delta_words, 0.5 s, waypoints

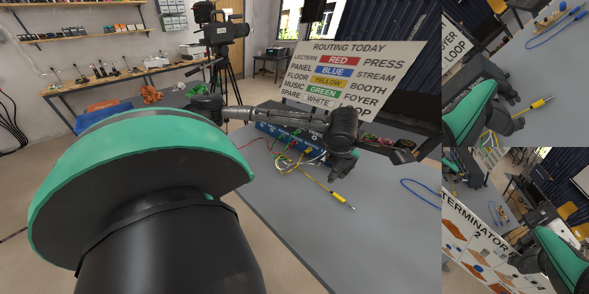R 624 107 -200, -6 100 -2, 41 4 91, 0, tips 16 40 125, 22 52 126, 5 51 123, -13 49 122, -27 49 108. L 325 392 298, -8 99 -9, -84 -11 -53, 30, tips 15 -24 124, 24 -70 125, 6 -69 125, -9 -40 66, -21 -39 59. Base. Head 69 37. Camera 479, -6 63 77, 100 9 0

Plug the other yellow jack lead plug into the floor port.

R left 1 up 1 tipaway 0t499533483i496478489m500492495r501496498l500500500 L right 14 down 22 near 8 tipaway 3 cw 3 tipright 6 close 1t500500500i500500500r500500500l500500500 B500500500 E500500
